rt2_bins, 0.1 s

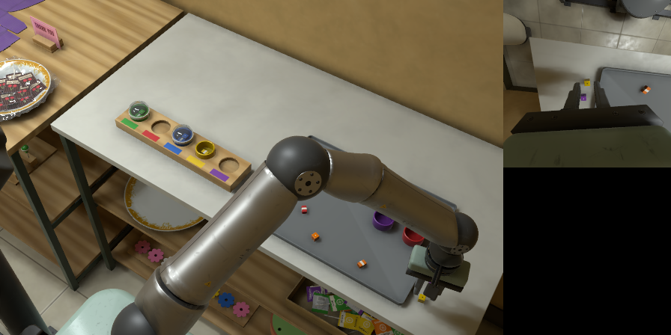R 488 -361 58, 0 0 -100, -19 98 0, 25. Base. Camera -213 -367 1181, 54 34 -77, 55 -84 1

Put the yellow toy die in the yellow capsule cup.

0 128 128 122 128 128 128 197 128 128 128
